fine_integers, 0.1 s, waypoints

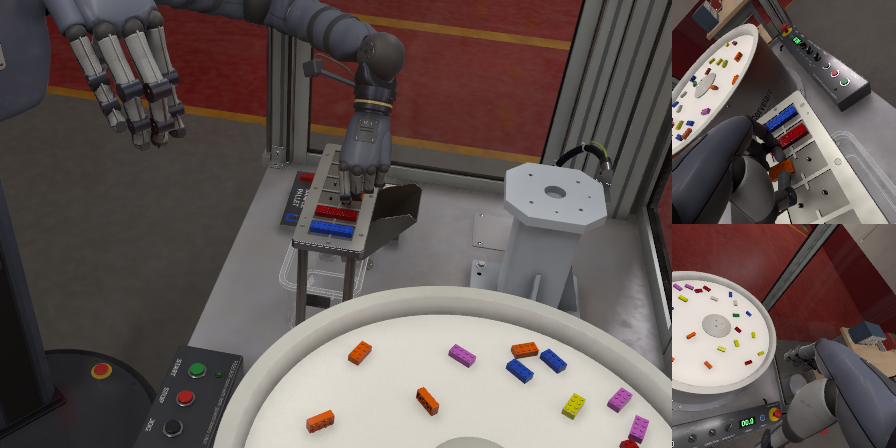R 609 -12 1380, 0 0 -100, 100 0 0, 96, tips 15 -12 123, 21 106 124, 4 106 125, -13 107 122, -28 104 102. L 456 427 982, -3 1 -100, -60 80 3, 4, tips 16 -33 106, 18 -60 108, 7 -45 62, -10 -44 55, -22 -42 50. Base. Camera 1146 -297 1721, -55 56 -62, 68 73 6
60948,-1156,137976,22209,22217,16,9600,1495,-1203,12306,2111,10563,12424,395,10632,12533,-1254,10667,12163,-2815,10435,10224,45631,42743,98196,9927,-29545,-290,411,1634,-3336,10643,1806,-5962,10820,669,-4533,6218,-978,-4378,5503,-2193,-4236,5014,0,0,0

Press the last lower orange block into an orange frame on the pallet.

61076,-1087,137925,22212,22221,2,9600,1492,-1200,12307,2112,10562,12425,393,10631,12533,-1256,10666,12164,-2816,10434,10224,45291,42514,97873,10045,-29866,-586,0,1755,-4206,10087,2016,-4925,10283,670,-4556,6237,-1003,-4329,5564,-2193,-4236,5114,6,6,-3
